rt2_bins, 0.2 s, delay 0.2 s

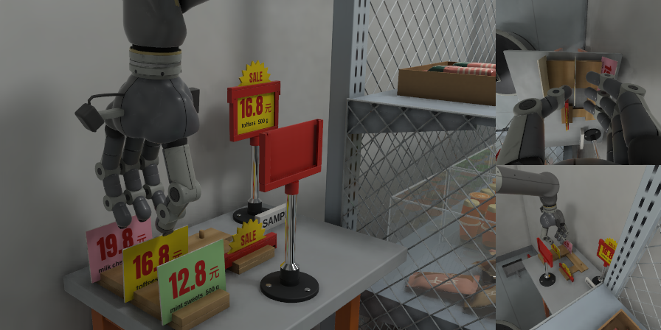R 632 52 118, 10 -1 -99, 99 -14 10, 22, tips 0 -24 176, 30 21 178, 0 21 178, -30 21 178. Base. Camera 167 504 363, 55 -78 -28, -82 -58 0

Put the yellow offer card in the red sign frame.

0 128 128 117 128 128 128 218 128 128 128 128 128 128 128 128 128 128 128 128 128 128 128
